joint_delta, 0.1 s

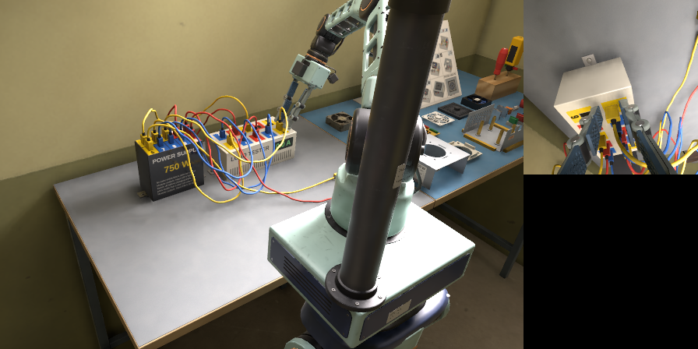R joints 47 62 25 61 3 75 -123, 564 -226 119, 1 50 -87, -100 0 -1, 30. Torso joints 440. Base. Camera -370 523 717, 67 -49 -55, -56 -82 4

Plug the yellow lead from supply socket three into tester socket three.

R503504499479499520498505 B500500500
